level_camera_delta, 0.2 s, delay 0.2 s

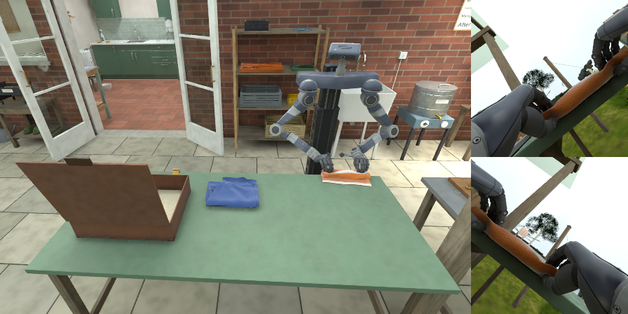R 574 925 1324, 11 49 -87, 13 -87 -47, 12, tips 15 36 123, 21 64 125, 4 63 125, -13 61 122, -27 61 109. L 751 924 1315, -20 49 -85, 19 87 46, 12, tips 15 -37 123, 21 -64 125, 4 -64 125, -13 -63 122, -28 -62 109. Base. Camera 1744, -1 52 85, 100 2 0

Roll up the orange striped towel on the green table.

R500494499523500499488t504526489i500483494m500491497r500496500l500499500 L499494499522500499488t503476489i499517494m500509497r501505498l500502500 B500500500
